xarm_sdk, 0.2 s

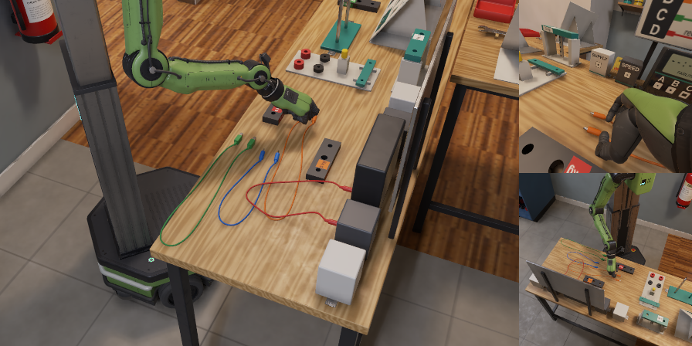R 405 -295 24, 24 26 -94, 77 -64 2, 10, tips 17 29 106, 18 65 107, 6 43 74, -10 40 66. Base. Camera -172 -1403 1042, 27 65 -71, 93 -38 0
arm.set_servo_cartesian([405.4, -295.4, 24.0, 178.7, -20.6, 50.5])
arm.set_gripper_position(92)
arm.move_thumb(17.4, 28.6, 106.2)
arm.move_index(17.9, 65.0, 107.5)
arm.move_middle(5.8, 43.0, 74.2)
arm.move_ring(-10.1, 40.4, 66.0)
base.move(0.0, 0.0, 0.0)

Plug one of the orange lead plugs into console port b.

arm.set_servo_cartesian([413.6, -284.1, 10.0, 177.3, -22.4, 52.5])
arm.set_gripper_position(90)
arm.move_thumb(17.5, 28.6, 106.2)
arm.move_index(17.8, 64.2, 107.5)
arm.move_middle(5.7, 43.1, 74.3)
arm.move_ring(-10.1, 40.4, 66.1)
